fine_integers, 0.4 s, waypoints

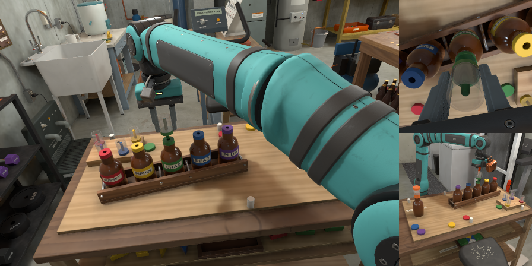R 504 408 203, 0 0 -100, -29 96 0, 34. Camera -32 201 553, 81 18 -56, 15 -98 -8
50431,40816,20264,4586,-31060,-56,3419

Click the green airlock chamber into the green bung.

50415,40816,17423,4590,-31076,-72,0
